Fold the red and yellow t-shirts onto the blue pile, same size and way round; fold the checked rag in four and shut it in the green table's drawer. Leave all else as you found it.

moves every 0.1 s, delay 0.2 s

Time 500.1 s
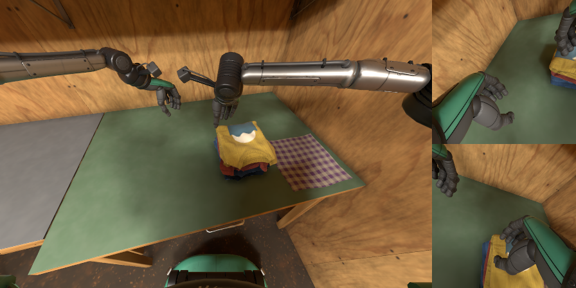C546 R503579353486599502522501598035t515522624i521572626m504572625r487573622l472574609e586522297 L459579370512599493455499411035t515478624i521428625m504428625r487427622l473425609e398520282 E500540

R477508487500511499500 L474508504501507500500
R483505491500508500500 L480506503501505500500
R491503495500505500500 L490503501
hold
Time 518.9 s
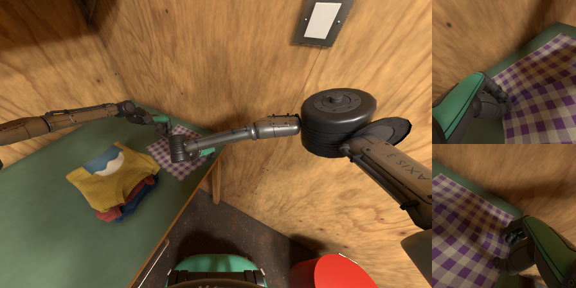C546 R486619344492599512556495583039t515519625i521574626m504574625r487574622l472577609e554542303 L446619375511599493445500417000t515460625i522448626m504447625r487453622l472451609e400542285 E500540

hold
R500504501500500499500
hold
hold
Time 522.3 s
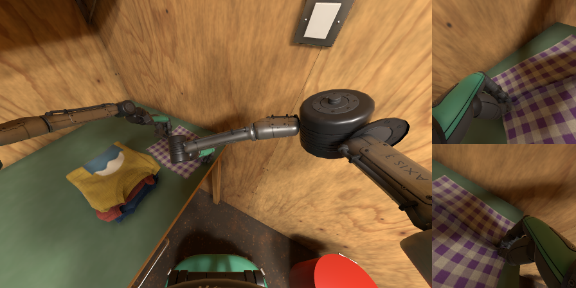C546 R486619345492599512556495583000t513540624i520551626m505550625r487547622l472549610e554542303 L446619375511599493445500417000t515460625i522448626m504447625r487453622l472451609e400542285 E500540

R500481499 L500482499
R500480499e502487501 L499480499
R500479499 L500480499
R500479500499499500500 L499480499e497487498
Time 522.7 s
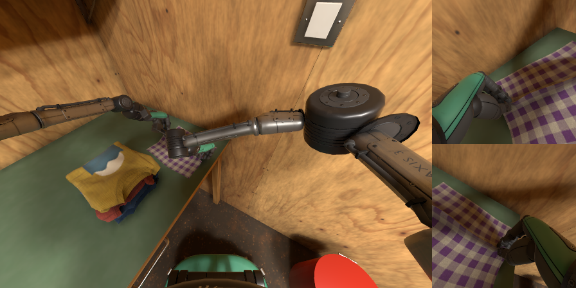C546 R486613344492599512556495583000t513540624i520551626m505550625r487547622l472549610e555540303 L446613375511599493445500417000t515460625i522448626m504448625r487453622l472451609e399540284 E500540

R500480499499498501500 L500480499
R500480499499497501500 L500479498
R501480498499497500500i499481491 L500480497500501500500
R501479499499497500500 L499480497
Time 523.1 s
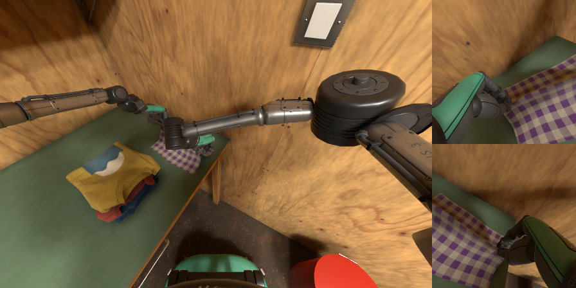C546 R486605344491599511554496584000t513540624i520551626m505550625r487547622l472549610e557535303 L445605375511599493445500417000t515460625i522448626m504447625r487453622l472451609e398535283 E500540

R500479499499498501500 L499479498
R500480498498498501500 L499479497
R501480498498498500500e505488499 L500479497
R501480498499497500500e505487499 L499480497
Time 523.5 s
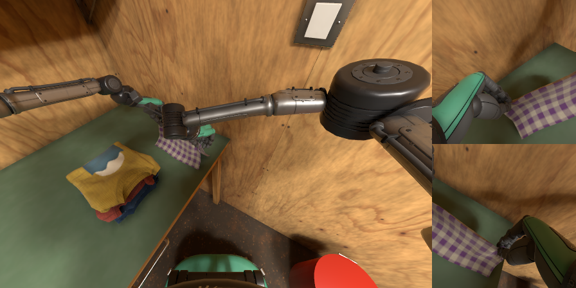C546 R486596343490599509552498586000t514540624i521551626m505551625r487547622l472549610e560531303 L445596373511599493444500417000t515460625i522448626m504447625r487453622l472451609e396532281 E500540

R500480498499497501500e505489499 L499480497
R500480498e505492499 L499480497
R501479499499498500500e505489498 L500479497
R501480498500498500500 L500480496
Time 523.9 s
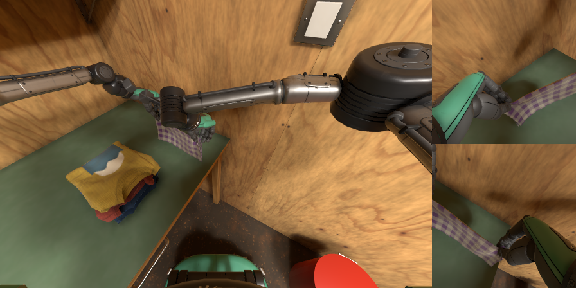C546 R486588343489599507548500588000t514540624i521551626m505551625r487547622l472549610e562526303 L445588372511599493444500417000t515460625i522448626m504447625r487453622l472451609e394529279 E500540

R501479498500498500500 L499479497500499500500
R501480498500498500500 L499480496
R501480498500497500500 L500479496500499500500
R501480498 L500480496e498491496
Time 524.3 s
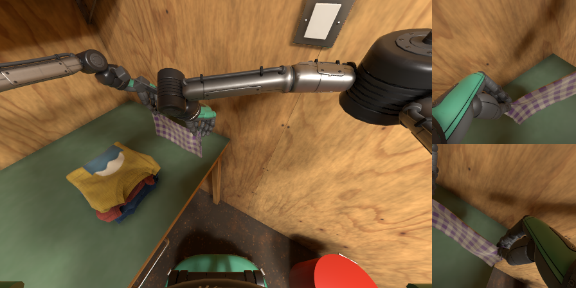C546 R487580342489599506546500589000t514540624i521551626m505551625r487547622l472549610e564522302 L445580371511599493445500416000t515460625i522448626m504448625r487453622l472451609e393526278 E500540

R502480497500498500500 L499480496500499500500e499488497
R501480497500498500500 L499480495e498490495
R501480498500498500500 L500479495500499500500e498493496
R501480498500498500500 L500480495500499500500
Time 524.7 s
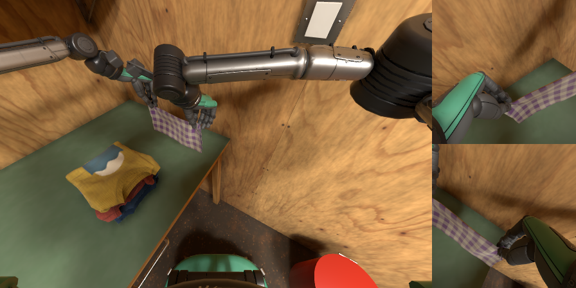C546 R487571341488599506543500590000t514540624i521551626m505550625r487547622l472549610e566519301 L444571369511599493446500416000t515460625i522448626m504448625r487453622l472451609e392522276 E500540

R502480498500498500500 L500481495500498500500
R502480497500497500500 L500480495
R502481497 L500481495
R502483498500498500500 L499482495499499500500
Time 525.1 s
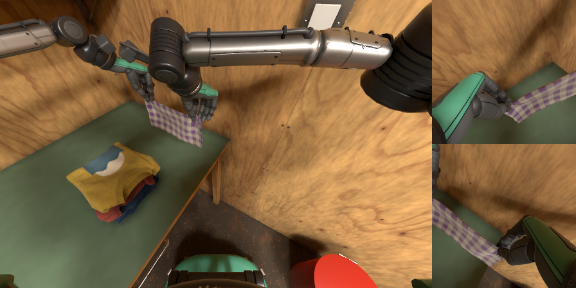C546 R488563340488599506541500591000t514540624i521551626m505550625r487547622l472549610e567516301 L444563367511599494448501415000t515460625i522448626m504448625r487453622l472451609e391520274 E500540

R501486498 L499486496
R501489499500499500500 L500490498
L500494499
hold
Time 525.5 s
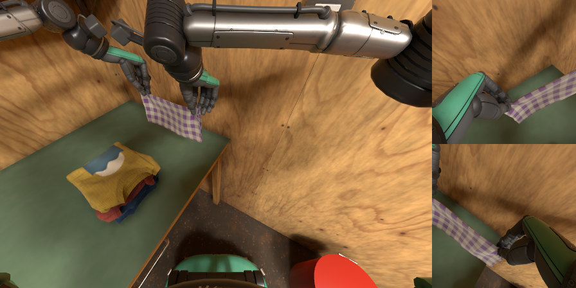C546 R488557339488599506538500592000t514540624i521551626m505550625r487547622l472549610e569513300 L444557365511599493449500414000t515460625i522448626m504448625r487453622l472451609e390518273 E500540

hold
hold
R500499499
hold
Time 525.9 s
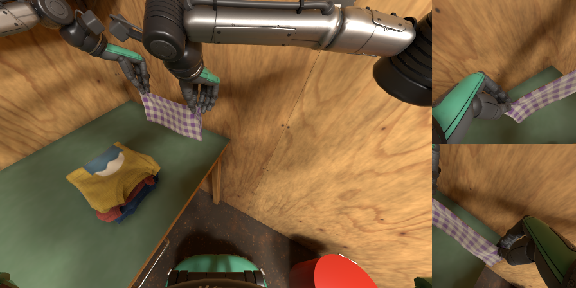C546 R488556339488599505538500592000t514540624i521551626m505550625r487547622l472549610e569513299 L444556365511599493449500414000t515460625i522448626m504448625r487453622l472451609e390518272 E500540

R500499498
hold
hold
hold
hold
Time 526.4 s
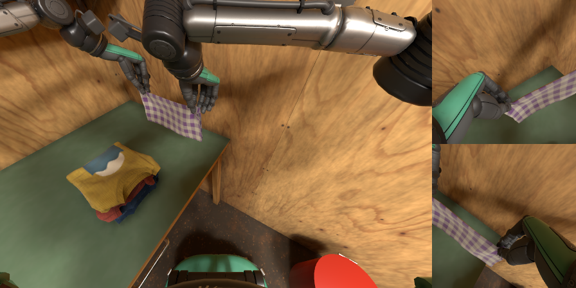C546 R488556339488599505538500592000t514540624i521551626m505550625r487547622l472549610e569513299 L444556365511599493449500414000t515460625i522448626m504448625r487453622l472451609e390518272 E500540

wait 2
B499500501
B496501508
B491501517
B485501527
L499498497501500500500 B480502537
B476502546
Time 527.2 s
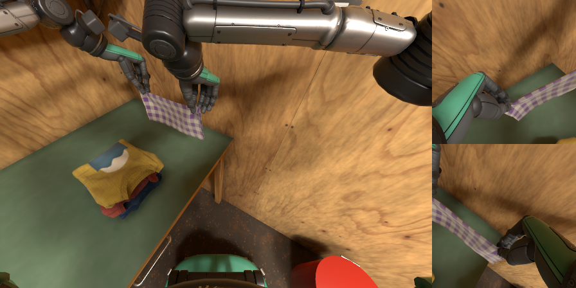C546 R488556339488599505538500592000t514540624i521551626m505550625r487547622l472549610e569512299 L444556365511599493449499414000t515460625i522448626m504448625r487453622l472451609e391518273 E500540

B472502554
B468502561
R501499499 B465503568
B462502574
